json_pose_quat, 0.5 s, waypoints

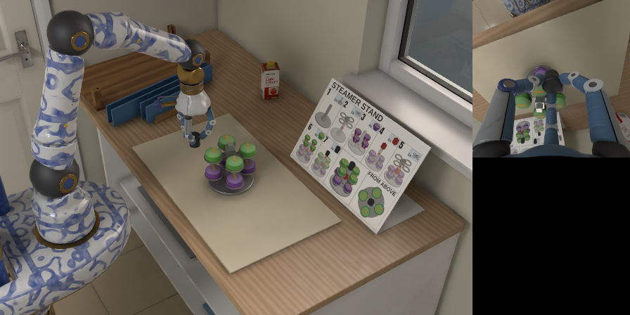R 454 29 165, 0 0 -100, 77 64 0, 25, tips 0 -20 146, 19 11 146, -17 10 146. Camera -224 -1160 1192, 44 64 -63, 82 -57 0
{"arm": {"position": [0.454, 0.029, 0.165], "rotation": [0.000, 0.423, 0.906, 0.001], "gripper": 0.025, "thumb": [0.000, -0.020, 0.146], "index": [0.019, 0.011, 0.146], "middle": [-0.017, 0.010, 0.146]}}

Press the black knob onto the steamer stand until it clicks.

{"arm": {"position": [0.523, -0.027, 0.196], "rotation": [0.001, 0.423, 0.906, 0.000], "gripper": 0.011, "thumb": [0.000, 0.003, 0.133], "index": [-0.010, -0.006, 0.126], "middle": [0.010, -0.006, 0.127]}}
